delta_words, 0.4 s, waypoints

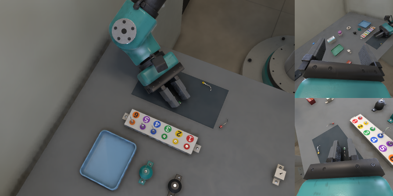R 39 632 264, 56 41 -72, -79 0 -62, 22. L 374 363 175, -85 24 -47, -35 42 84, 94. Camera 656, -5 92 39, 100 6 0

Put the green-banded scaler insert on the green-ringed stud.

R right 2 down 1 away 1 close 22 L right 0
